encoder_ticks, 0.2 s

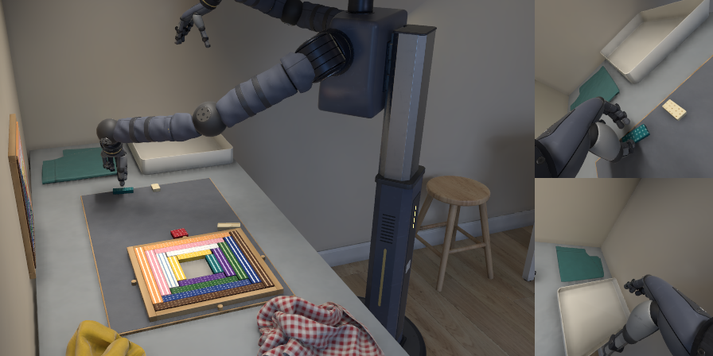R joints 95 12 -71 80 -123 95 -119, 622 4 430, 0 0 -100, 100 0 0, 96, tips 15 -12 123, 21 106 124, 4 106 125, -13 107 122, -28 104 102. L joints 53 26 -23 30 69 -66 -72, 671 343 54, -1 0 -100, -65 76 0, 28, tips 15 -25 124, 23 -68 126, 7 -68 126, -10 -40 66, -21 -39 59. Torso joints 782. Base. Camera -517 1609 804, 43 -81 -40, -88 -47 1
3125,2183,1245,2957,645,3126,696,96,15,-12,123,21,106,124,4,106,125,-13,107,122,-28,104,102,2648,2339,1791,2388,2833,1295,1232,28,15,-25,124,23,-68,126,7,-68,126,-10,-40,66,-21,-39,59,782,0,0,2048

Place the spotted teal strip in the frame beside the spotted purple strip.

3124,2183,1245,2956,645,3125,695,96,15,-12,123,21,106,124,4,106,125,-13,107,122,-28,104,102,2646,2339,1789,2394,2828,1297,1237,27,15,-25,124,23,-69,126,7,-68,125,-10,-40,66,-21,-39,60,782,0,0,2048
